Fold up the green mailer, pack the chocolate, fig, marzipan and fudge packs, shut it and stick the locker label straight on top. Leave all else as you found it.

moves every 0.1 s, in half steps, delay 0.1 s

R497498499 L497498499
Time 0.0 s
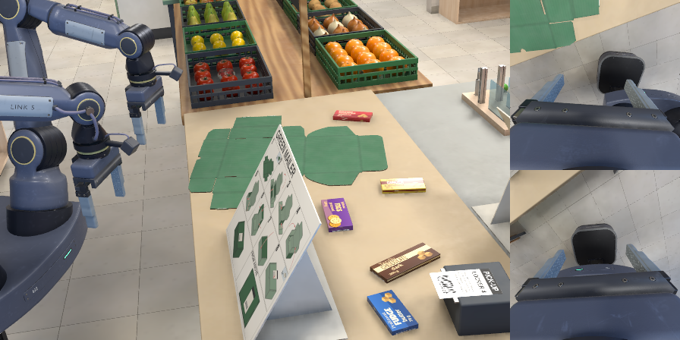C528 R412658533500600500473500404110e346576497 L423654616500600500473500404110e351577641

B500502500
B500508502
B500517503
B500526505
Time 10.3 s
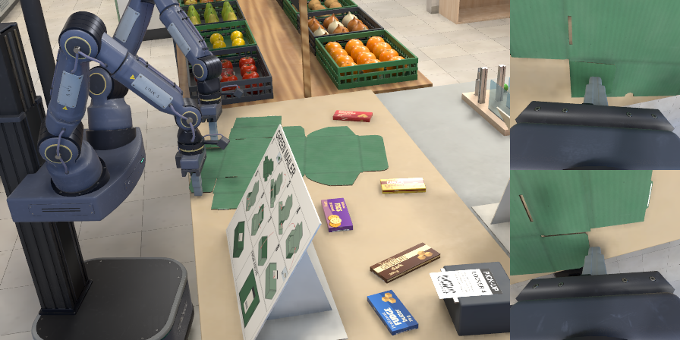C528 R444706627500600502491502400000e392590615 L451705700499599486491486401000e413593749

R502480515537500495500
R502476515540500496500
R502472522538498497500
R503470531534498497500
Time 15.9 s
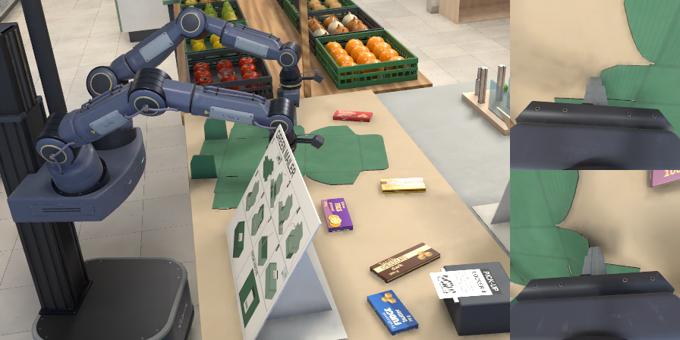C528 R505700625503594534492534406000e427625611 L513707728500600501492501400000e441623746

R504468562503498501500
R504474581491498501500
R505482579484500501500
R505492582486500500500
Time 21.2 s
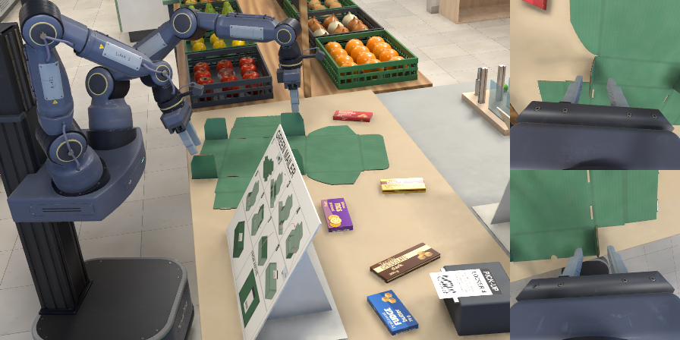C528 R441684649534594497492500400044e367582619 L515683706504600500492500400044e439619732

R497500502
R498500501
hold
hold
L497498502
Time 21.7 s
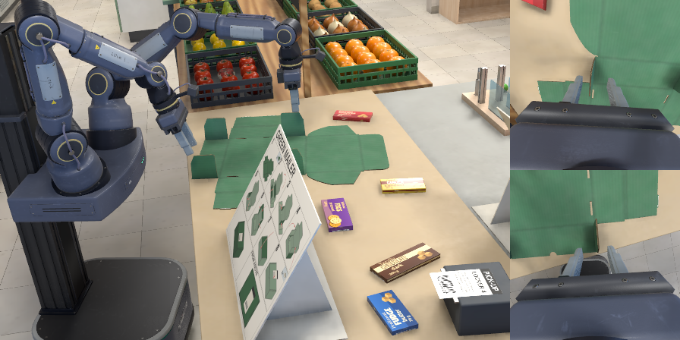C528 R441684649534594497492500400044e367582619 L515683706504600500492500400044e439619733

L496496500
hold
hold
hold
R509522499 L498528501500500507500
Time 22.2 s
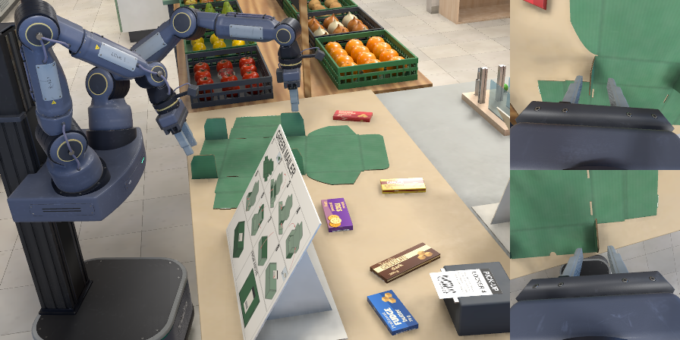C528 R441684649534594497492500400044e367582619 L515683706504600500492500400044e439619733

R517544496 L500554500500500512500
R517548496 L501556502501500509500
R511532498500500500460 L500534500499500503460
R504516500500500500460 L496516500500500500460
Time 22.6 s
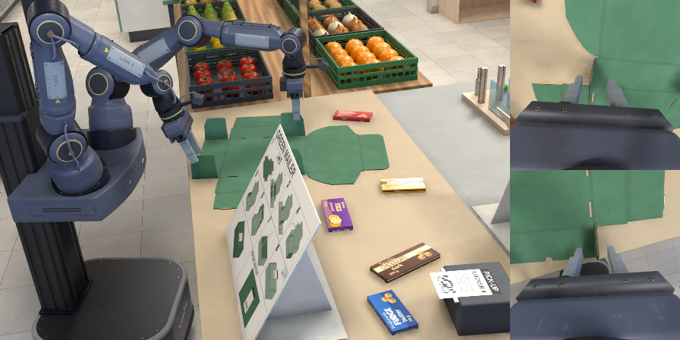C528 R444692649534594497492500400044e375582623 L515692706498600500492500400044e442625731

R502508499500500500460 L496508500500500500460
L498500501500500500464
R498500501500500500464
hold
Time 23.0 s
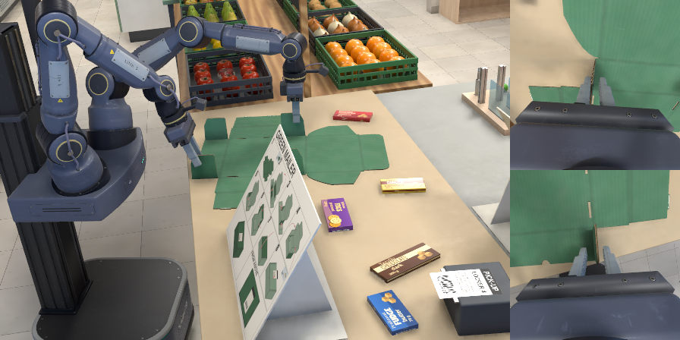C528 R445693649534594497492500400014e377582624 L515694706498600500492500400003e443626731

R498498501
hold
hold
hold
hold
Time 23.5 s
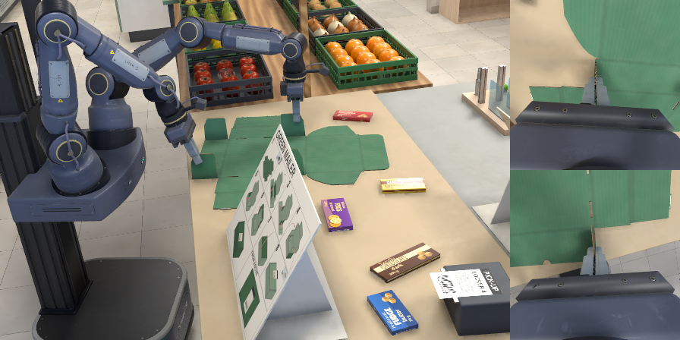C528 R445693649534594497492500400002e377582624 L515694706498600500492500400002e443626731

R506494498500500514504 L491494501499500484504
R515488498502500529500 L482488502499500468500
R519488497503502538500 L476486503499500461500
R518490498504502536500 L476490503496500464500
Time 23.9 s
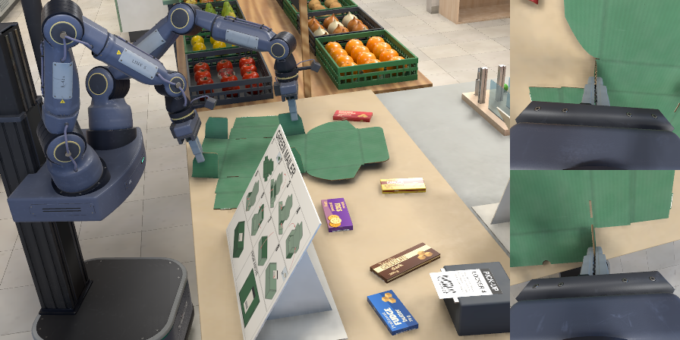C528 R448692648516599498493499400002e383584623 L513692706517599499493500400002e434611736

R517492501504502528500 L478494502496502472500
R514496500503500524500 L479496501498502478500
R514498500501500521500 L480498498499502479500e471472511
R514500500503502519500 L480500498499502479500
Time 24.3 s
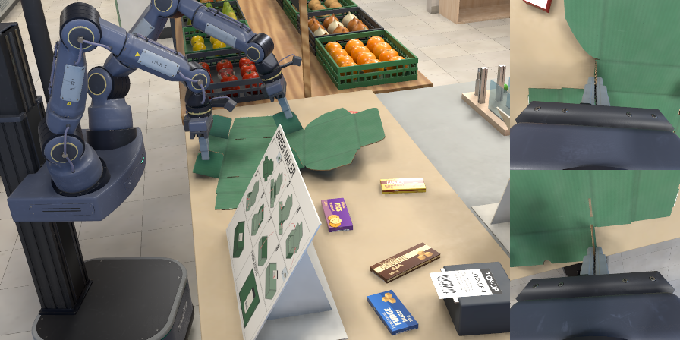C528 R451690648496600500493500400003e392588625 L510690707536593498493500400002e425601740

R522502500502502515500 L476502499498502478500
R531502500501502513500 L468504501498502478500
R541506498 L458506501500502488500
R549508499 L450512499
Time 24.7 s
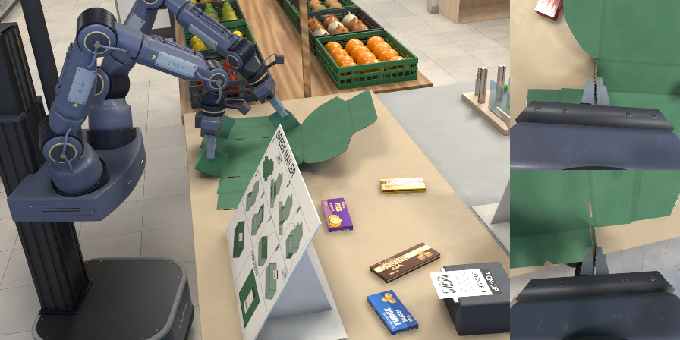C528 R455689647483599500494499400004e401592626 L505689708552585497494500400003e416594738

R552514500502504492504 L446518497500504507504
R552520500500504493500 L443524496
R548526501 L447530495
R545530500 L450536496
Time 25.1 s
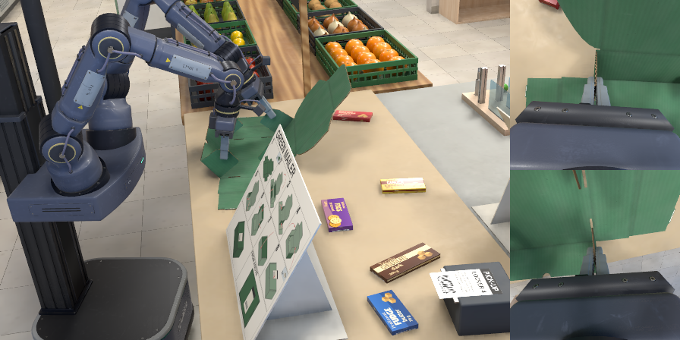C528 R465691647483599501493499400003e408597628 L496690709552585497494500400003e411591738

R538534500 L457538496
R529532501 L465538496
R517524501 L479528497
hold
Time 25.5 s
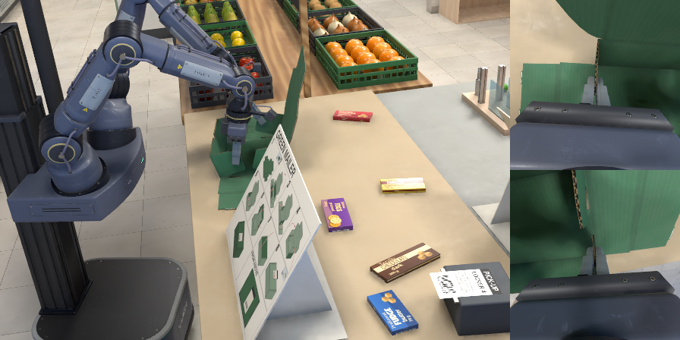C528 R471696646484599501493500400003e413601629 L489695709551586496494500400003e409590735

hold
hold
R510514501501496497508 L486522497501498516508
R519520500501492497500 L476534499502492525500
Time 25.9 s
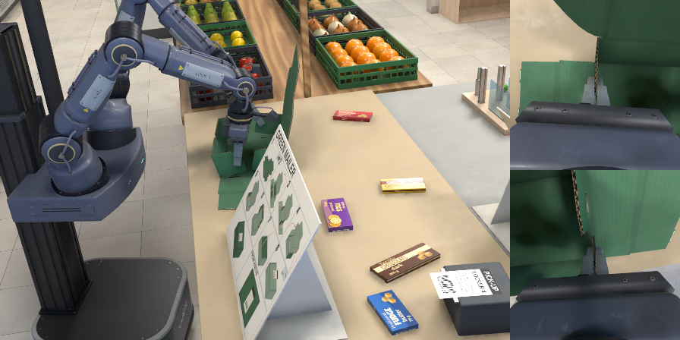C528 R472696646484599501494500400003e414602629 L488696709549587497495500400003e410590736

R517518501 L486540497
R509510499500498496500 L503540498500498504500
L516532499500500493500
L517528501499500491500
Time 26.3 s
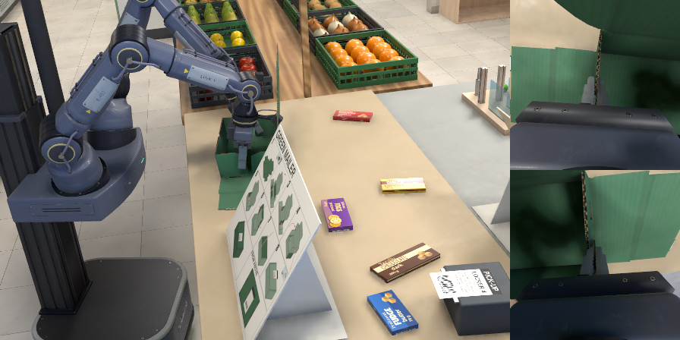C528 R474698646485599501497500400003e416603629 L488702708545589498497500400003e413593734

L517526501500500493500
L517530504
L514526503501500494500
R500500500499500498521 L515524505500500493500
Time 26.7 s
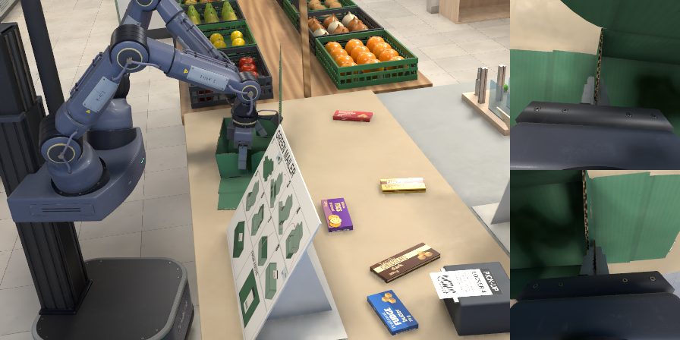C528 R474699646485599501497500400003e416603629 L490705708547588498496500400003e415594731

R502496499
R504492500 L509518506501498494500
R506490501 L506518506
R507480500501498497500
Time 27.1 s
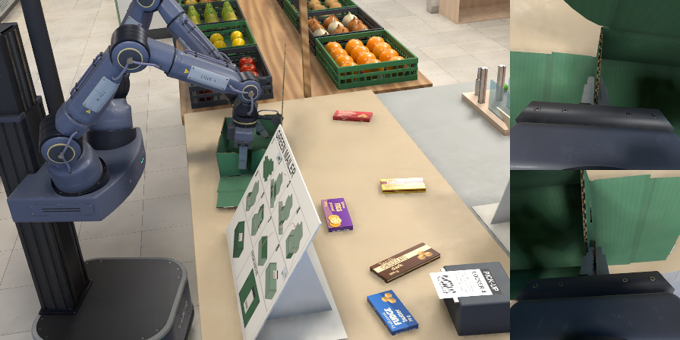C528 R475698646486599500496500400015e416603630 L491705708548588497497499400003e416595731

R501446494500498486500
R500414481499500477497
R500426448499500479500
R505460414500500488500
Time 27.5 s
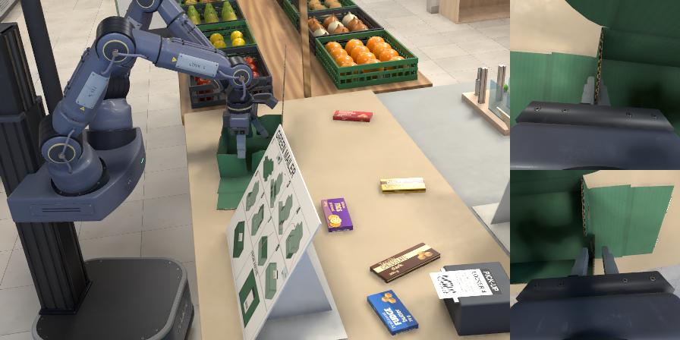C528 R475685641498600500497500400021e406596626 L491705708548588498497499400003e416595730

R507486391500500496497
R506498387
R506510387500500500497
R505520388
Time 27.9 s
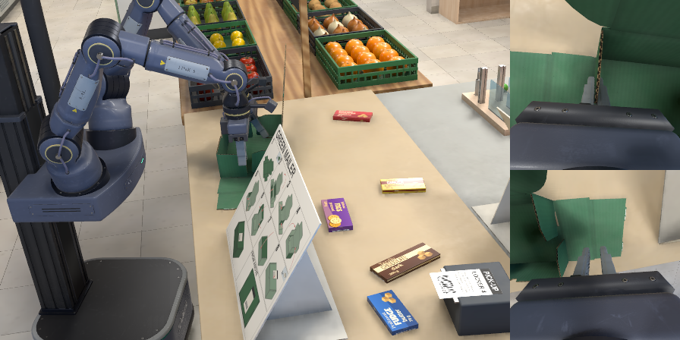C528 R477684617500600500497500400015e404597617 L491705708548588498497500400003e416595730

R502542402500500500497
R499558416
R498542452500500500497
R499514484
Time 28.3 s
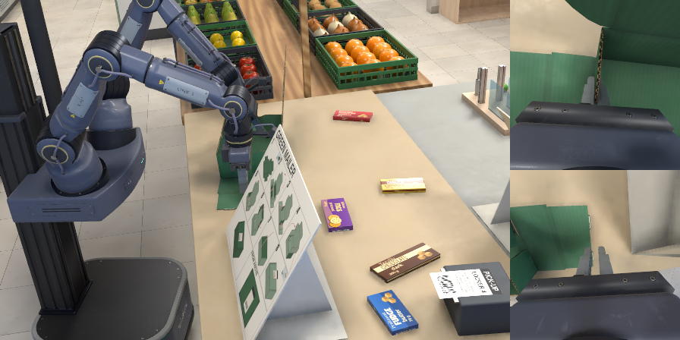C528 R477693600500600501497501400008e407602610 L491705708548588498497500400003e416595730

R500500500497500499497
hold
R499498503
hold
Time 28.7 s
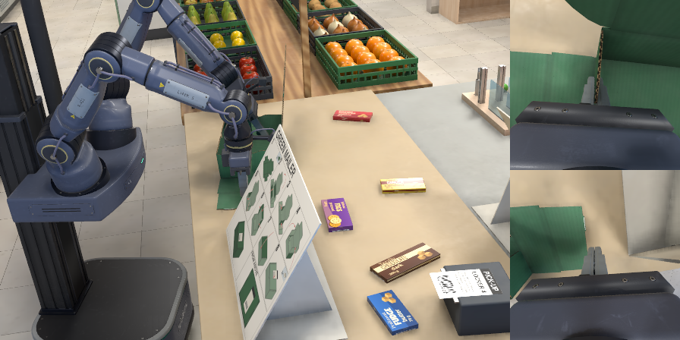C528 R477694600500600500497500400000e407602610 L491705708548588498497500400003e416595730

hold
R486532504500502500500 L504518507501500494490
R475566506502504499500
R477570505502504499500
R487550506500504500500
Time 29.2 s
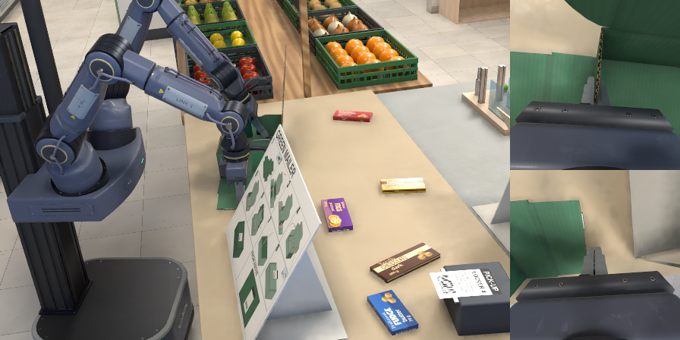C528 R474704601500600501495501400000e408603609 L491705708548588498497500400003e416595730

R495526510
R498510515
R500504522
R501504523
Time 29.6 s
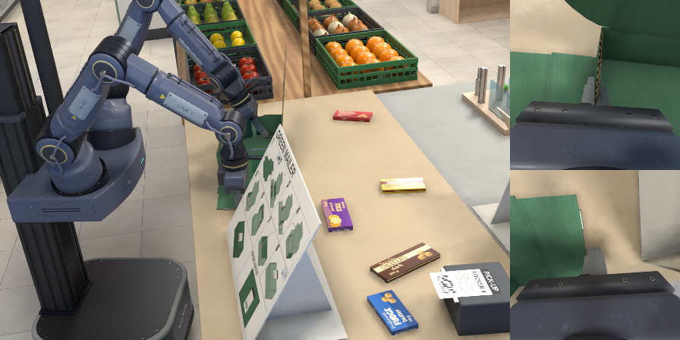C528 R473707602500600500494500400000e409604610 L491705708548588498497500400002e416595730

R500500519
R500496514503500498500
R499490513515500493500
R500484514527500487500
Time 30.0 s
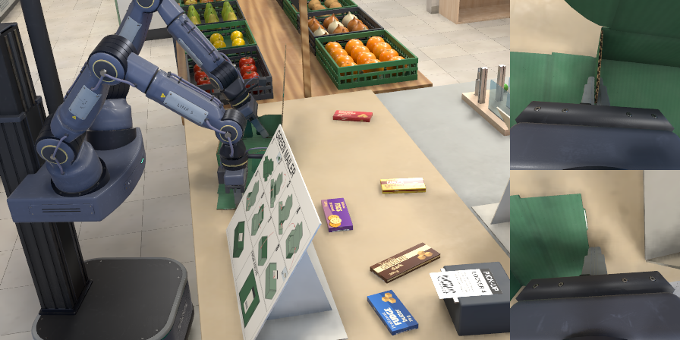C528 R473706603502600503493503400000e408603609 L491705708548588498496500400002e416595730

R501476513535500485500
R501472516538500485500
R501468521538502485500
R502466529536502486540 L503518505500498496500
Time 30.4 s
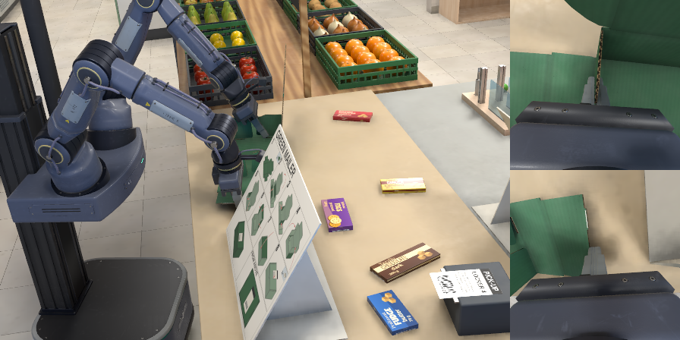C528 R473702604512596527494528404000e401603599 L491705708548588498496500400002e416595730

R503468543529502489540
R505476556521500496540
R505488568514498503540
R508496561504496507533
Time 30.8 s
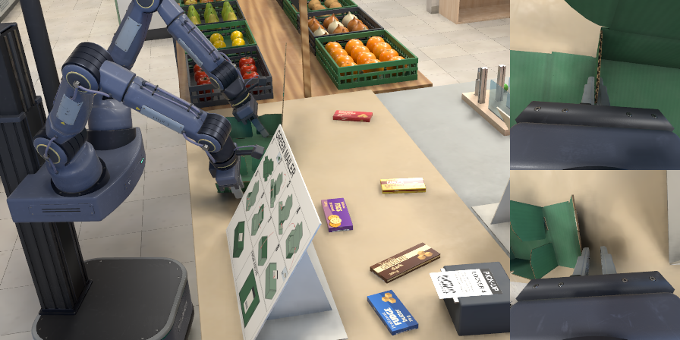C528 R474697613515590541494542409034e399603598 L491705709548588499498500400002e416595730

R510486553501494509500 L503518498
R513472551502494511500
R513460546502496511500
R513456551501496509500
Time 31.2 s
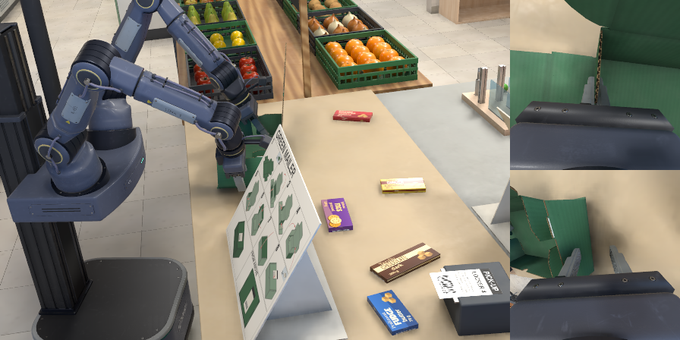C528 R476692622507591542494542409052e403603602 L491705709548588499498500400002e416595730

R515460564502496506500
R514468574500498504500
R510482579
R505498579500500500497
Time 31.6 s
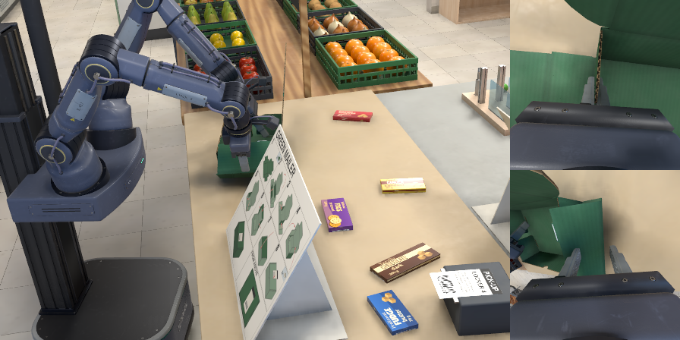C528 R479686636503591542495542409052e405602608 L491705709548588499498500400002e416595730

R507510578496504490500
R509514570489508483500
R510528553480508480500
R511550533475506480500
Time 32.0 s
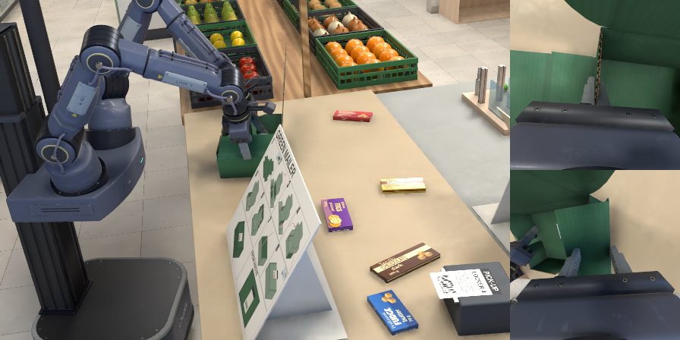C528 R479685648513594532493533406052e403597615 L491705709548588499498500400002e416595729

R515566516474504478500
R504502500504500502500 L504502500500500500500
hold
R503498498510498505503
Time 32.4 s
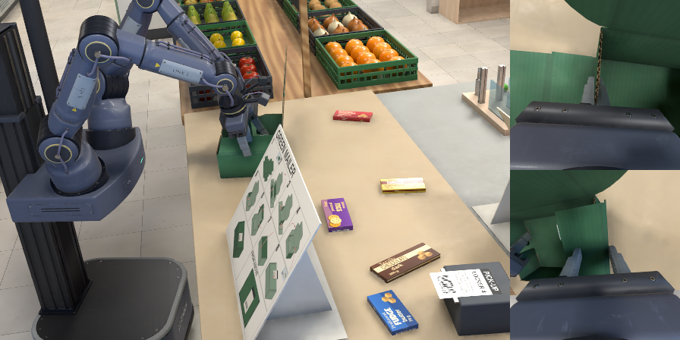C528 R480686649518596523493524403049e402595619 L491705709547588500499501400002e416595730

R499498498510498505500 L503504498
hold
R498502501
hold
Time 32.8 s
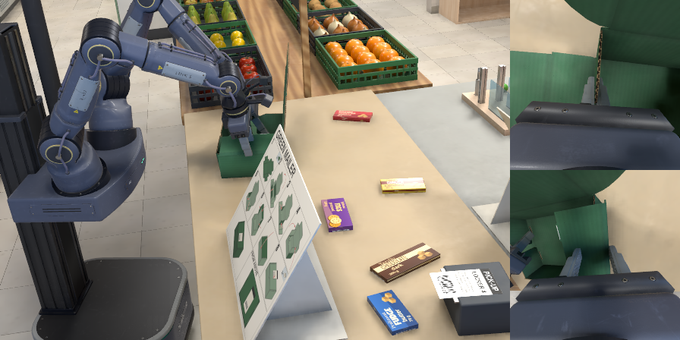C528 R480685649515595527493528404052e403595618 L492705709547588500499500400002e416595731

hold
R499508506509498499500
R500514512516496499500
R501522513519496500500
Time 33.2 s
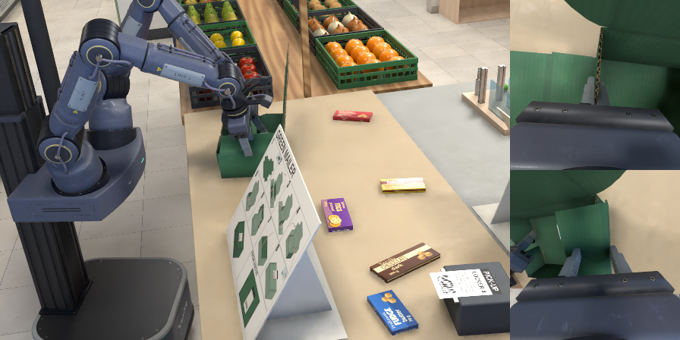C528 R480685650516593533494534406052e403596616 L492705709547588500499500400002e416595731

R501528513516494499500 L502504499501502497520
R502532511512496500500
hold
L499500498
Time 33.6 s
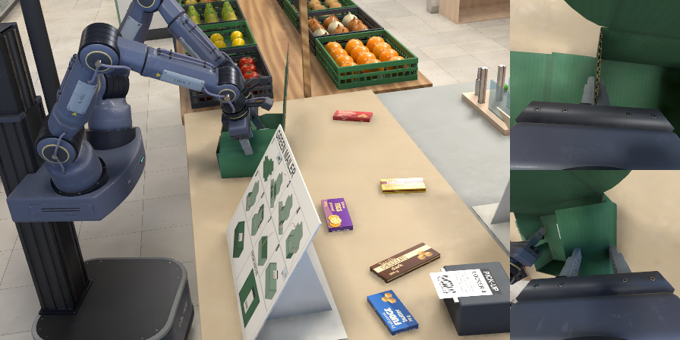C528 R480684652515591540496541409050e403597613 L492705709547588500498501400002e417595731

L494490499
L477458501
L462424500499498498500
L456410502495486508500
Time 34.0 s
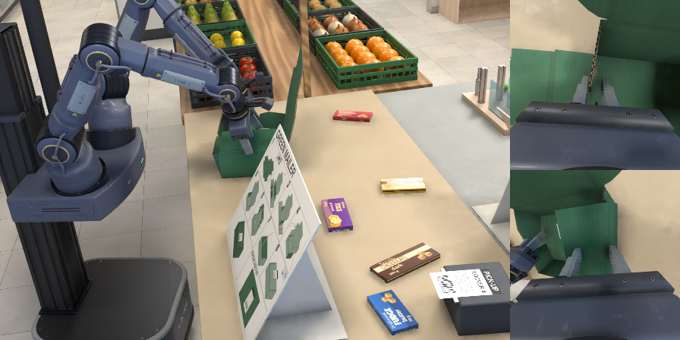C528 R480684652515591540496541409050e403597613 L487696709548588499498500400022e409590734

L462422503490474518500
L475442502487462527500
L483458499484454534500
L492474498483448532500
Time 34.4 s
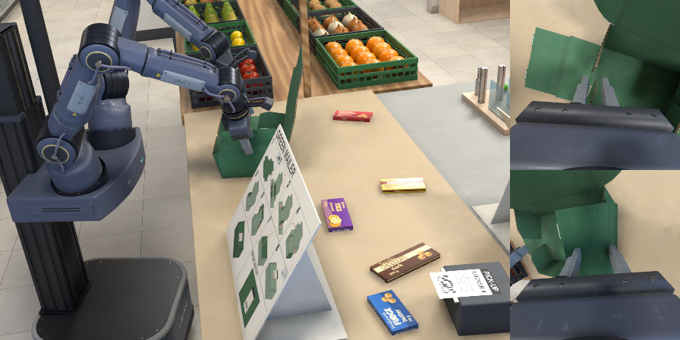C528 R480684652515590540496541409050e403597613 L480683710532595501524493403022e404587742

L497482499484442527540
L503490501486430523540
L506496501488418519540
L507500500489410516540
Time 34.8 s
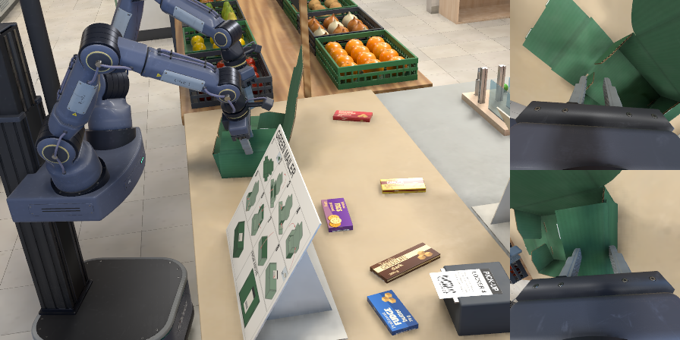C528 R480684652515591540496541409050e403597613 L480681710514599502570491429043e408589738

L510502501491410515540
L510502501491410515530
L509504499491414513500
L506502498495446508500
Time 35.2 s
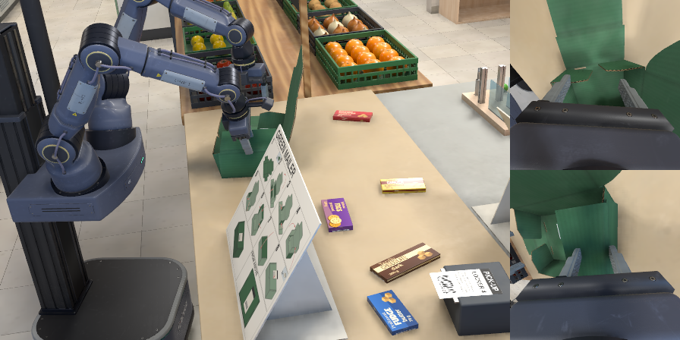C528 R480684652515591540496541409050e403597613 L482681710502600500599498487088e412592732

L504502500499482503500
L503500501500498500500
hold
L500500500
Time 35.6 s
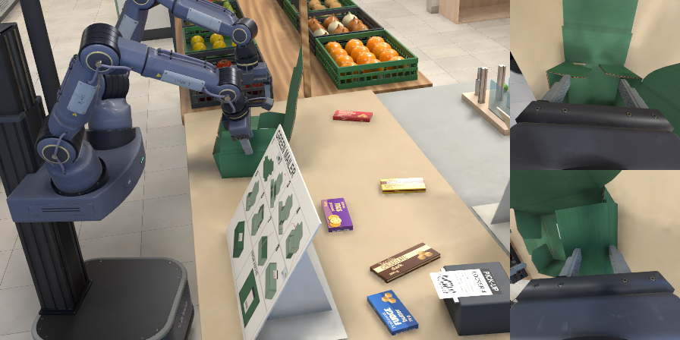C528 R480684652515590540496541409050e403597613 L482681710501600500600499495088e413592731

hold
L500508500500500500503
L500518500499500503500
L500526500
L502524499501500502500
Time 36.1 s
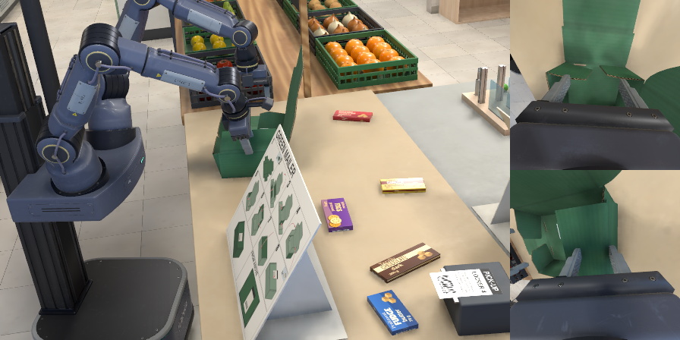C528 R480684652515590540496541409050e403597613 L482684710500600500600500495091e414593731

L502520499
L502516499
L500514500500500500484
L500516500
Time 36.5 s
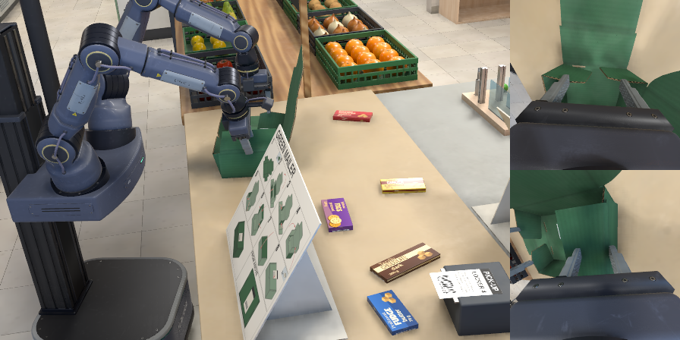C528 R480684652515590540496541409050e403597613 L482686710501600500600499495090e415594730

L500520500501500502469
L500524500
L500526500499500503462
L501524502
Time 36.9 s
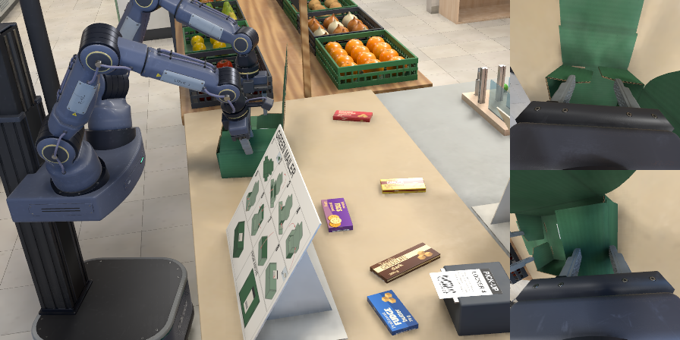C528 R480684652515590540496541409050e403597613 L482688710500600500600500496055e415594730

L501518502
L501514502500500500500
hold
hold
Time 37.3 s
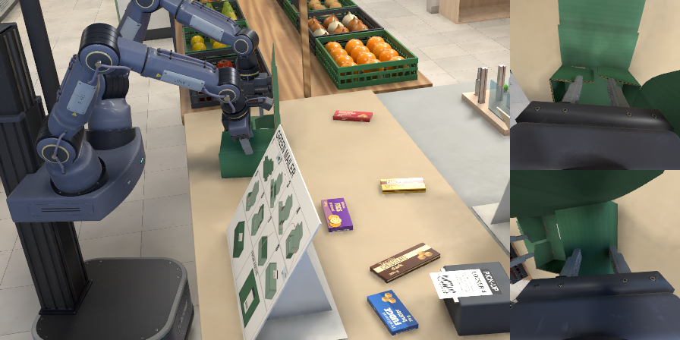C528 R480684652515590540496541409050e403597613 L482689710501600500600499495044e416594730

R503526501486498500500
R502520503469498500500
R503518508462498500500
R502516503462500500500 L501514502
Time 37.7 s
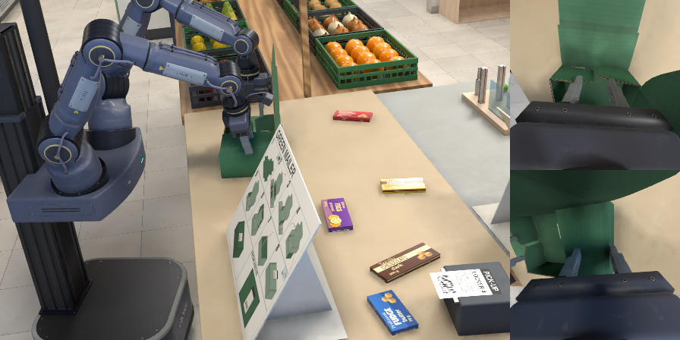C528 R480685653514596524496524403051e404596621 L482689710500600500600500495044e415594730

R503516501461500501500
R503516501461500501500
R503516498460500500500
R502514496462500500533
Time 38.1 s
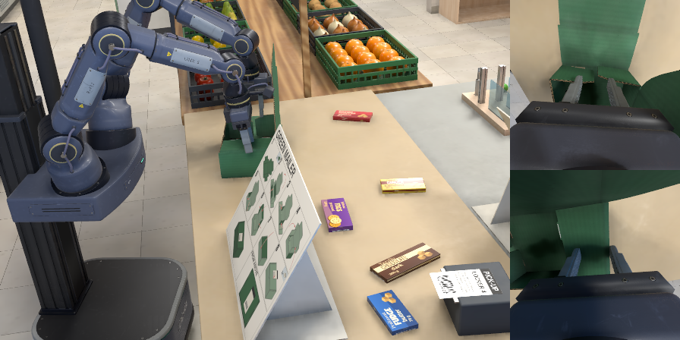C528 R481687653513599495496496400052e406595634 L482689710500600500600500495045e415594730

R502510489477500501500
R502504480
R500502474
R499500477499500498500
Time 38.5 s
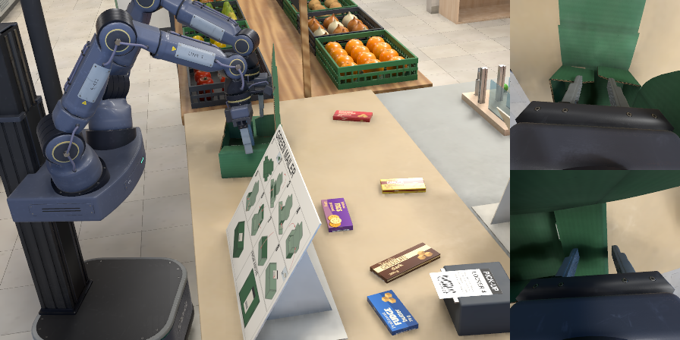C528 R481688650512598485496486401073e407595637 L482689710500600500600500495045e415594730

hold
hold
R500500496
hold
hold
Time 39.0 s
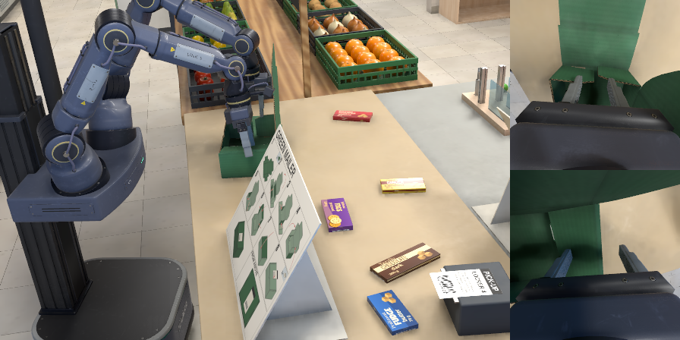C528 R481688649513598485496485401085e407595636 L482689710500600500600500495045e415594730

hold
R499506503515500498465
R499514510530500495500
R500516514536500494500
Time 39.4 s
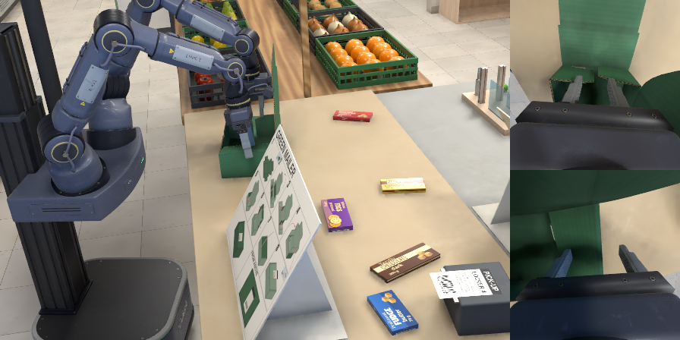C528 R481689650514599496496496400078e406595632 L482689710500600500600500495045e415594730

R501514513536498494500
R502514511535500492500
R503518508531502490500
R506520506515502486500
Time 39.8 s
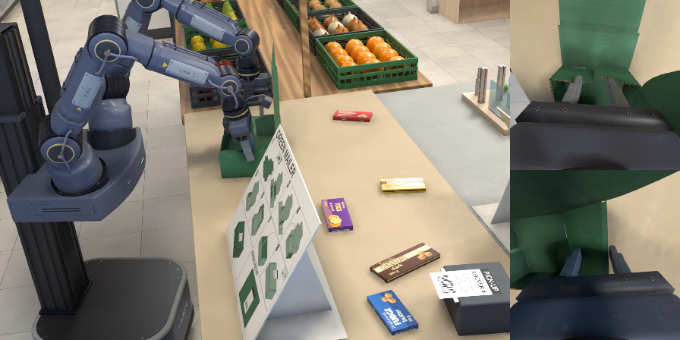C528 R481692652520596520496521402051e405596621 L482689710500600500600500495045e416594730

R508528502495502484500
R510536496482504483500
R510542489477504479500
R510544486475504476500
